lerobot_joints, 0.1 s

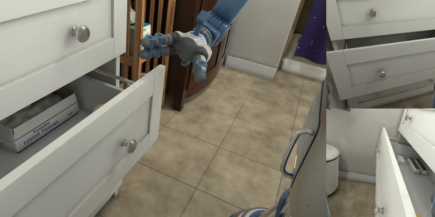R joints 33 75 13 86 51 64 -77, 469 -59 274, 6 99 -10, 98 -4 18, 115, tips 0 -72 116, 15 70 117, -15 70 117. L joints 100 59 16 91 65 78 -74, 249 542 296, 96 -27 -7, -27 -96 3, 115, tips 0 72 116, 15 -71 117, -15 -71 117. Torso joints 18. Camera 241 485 536, 34 -76 -55, -88 -46 10
{"right_j1.pos": 33.1, "right_j2.pos": 75.4, "right_j3.pos": 12.7, "right_j4.pos": 86.2, "right_j5.pos": 50.8, "right_j6.pos": 63.9, "right_j7.pos": -76.8, "right_grip.pos": 100, "right_thumb_x.pos": 0.0, "right_thumb_y.pos": -71.6, "right_thumb_z.pos": 115.8, "right_index_x.pos": 15.3, "right_index_y.pos": 70.5, "right_index_z.pos": 117.4, "right_middle_x.pos": -15.3, "right_middle_y.pos": 70.5, "right_middle_z.pos": 117.4, "left_j1.pos": 100.3, "left_j2.pos": 59.2, "left_j3.pos": 16.4, "left_j4.pos": 91.3, "left_j5.pos": 64.8, "left_j6.pos": 78.5, "left_j7.pos": -74.2, "left_grip.pos": 100, "left_thumb_x.pos": 0.0, "left_thumb_y.pos": 72.0, "left_thumb_z.pos": 115.6, "left_index_x.pos": 15.2, "left_index_y.pos": -70.7, "left_index_z.pos": 117.3, "left_middle_x.pos": -15.2, "left_middle_y.pos": -70.7, "left_middle_z.pos": 117.3, "t1.pos": 17.9}

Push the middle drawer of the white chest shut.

{"right_j1.pos": 31.1, "right_j2.pos": 73.1, "right_j3.pos": 13.7, "right_j4.pos": 95.3, "right_j5.pos": 54.0, "right_j6.pos": 52.8, "right_j7.pos": -80.5, "right_grip.pos": 100, "right_thumb_x.pos": 0.0, "right_thumb_y.pos": -71.6, "right_thumb_z.pos": 115.8, "right_index_x.pos": 15.3, "right_index_y.pos": 70.4, "right_index_z.pos": 117.4, "right_middle_x.pos": -15.3, "right_middle_y.pos": 70.4, "right_middle_z.pos": 117.4, "left_j1.pos": 100.3, "left_j2.pos": 59.3, "left_j3.pos": 16.4, "left_j4.pos": 91.3, "left_j5.pos": 64.8, "left_j6.pos": 78.5, "left_j7.pos": -74.1, "left_grip.pos": 100, "left_thumb_x.pos": 0.0, "left_thumb_y.pos": 72.0, "left_thumb_z.pos": 115.6, "left_index_x.pos": 15.2, "left_index_y.pos": -70.7, "left_index_z.pos": 117.3, "left_middle_x.pos": -15.2, "left_middle_y.pos": -70.7, "left_middle_z.pos": 117.3, "t1.pos": 17.9}
